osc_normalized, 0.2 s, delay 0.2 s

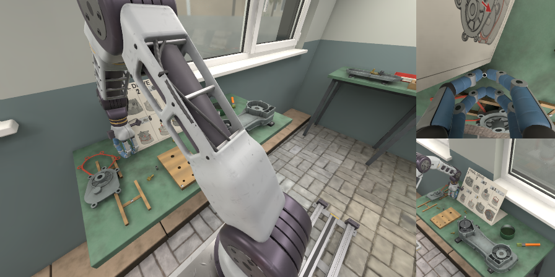R 882 129 24, -5 13 -99, -93 -36 0, 4, tips 19 -12 146, 18 8 147, -18 6 146, -18 -4 146. Base. Head -39 40. Camera 303 136 490, 59 -48 -64, -63 -77 0

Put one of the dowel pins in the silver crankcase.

[-0.001, 0.000, 0.079, 0.000, 0.000, 0.000, 1.00, 0.000, 0.000, 0.000, 0.000, 0.000, 0.000, 0.000, 0.000, 0.000, 0.000, 0.000, 0.000, 0.000, 0.000, 0.000, 0.000, 0.000]
